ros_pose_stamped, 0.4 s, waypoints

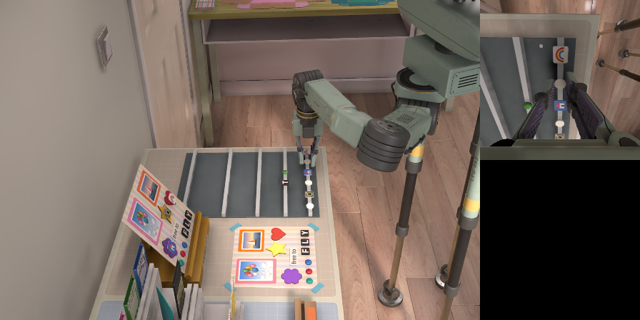R 489 -127 31, 0 0 -100, -93 37 0, 19. Base. Camera 1050 1100 1031, -22 -77 -60, -95 32 -6
pose: {position: {x: 0.4889, y: -0.1271, z: 0.0311}, orientation: {x: -0.562, y: 0.827, z: -0.001, w: 0.000}}
gripper: {position: 0.0187}
base: {forward: 0.0000, left: 0.0000, turn_left: 0.000}

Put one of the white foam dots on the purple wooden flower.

pose: {position: {x: 0.4887, y: -0.1270, z: 0.0332}, orientation: {x: -0.559, y: 0.829, z: 0.000, w: 0.000}}
gripper: {position: 0.0143}
base: {forward: 0.0002, left: 0.0002, turn_left: 0.000}
